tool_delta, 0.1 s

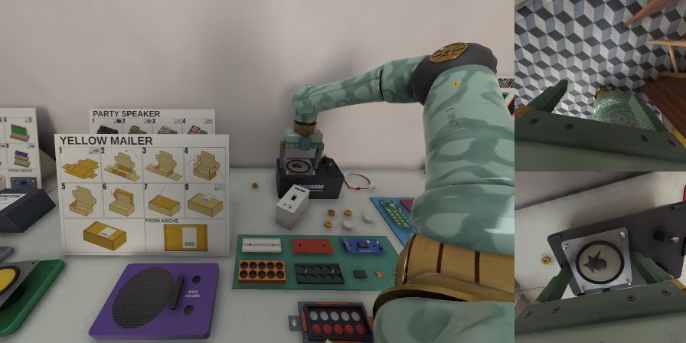R 144 345 555, 0 100 1, 100 0 0, 106. L -414 625 -130, 0 100 0, 59 0 81, 110. Base. Head -44 34. Camera 1265, 0 56 83, 100 0 0

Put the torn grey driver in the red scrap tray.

R500500500500500500495 L500500500 B500500500
